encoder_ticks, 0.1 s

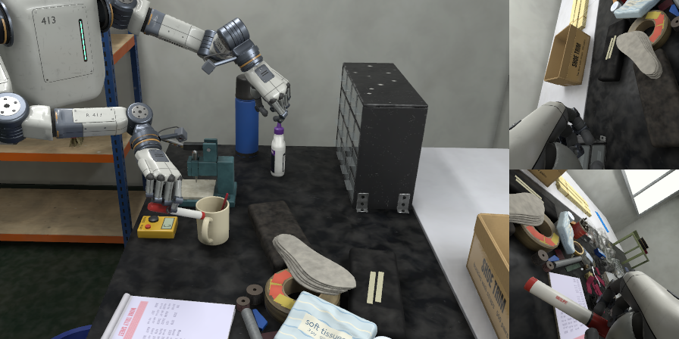R joints 57 12 -82 81 2 -84 71, 549 -39 903, 25 -31 -92, 96 -2 27, 7, tips 18 31 106, 18 61 108, 7 45 63, -10 43 56, -22 42 51. L joints 52 48 -40 97 37 -91 19, 519 307 1018, -10 33 -94, -99 1 11, 11, tips 18 -28 107, 17 -66 107, 7 -44 74, -10 -40 66, -21 -39 59. Torso joints 635. Camera 1352 -550 1473, -65 62 -44, 69 72 1
2693,2188,1113,2971,2075,1087,2855,7,18,31,106,18,61,108,7,45,63,-10,43,56,-22,42,51,2640,2595,1598,3148,2464,1012,2266,11,18,-28,107,17,-66,107,7,-44,74,-10,-40,66,-21,-39,59,635

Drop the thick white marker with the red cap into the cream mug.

2729,2186,1082,3002,2080,1084,2787,0,18,35,104,19,54,105,7,44,63,-10,43,55,-22,41,51,2640,2595,1598,3148,2464,1012,2266,11,18,-28,107,17,-66,107,7,-44,74,-10,-40,66,-22,-39,60,635
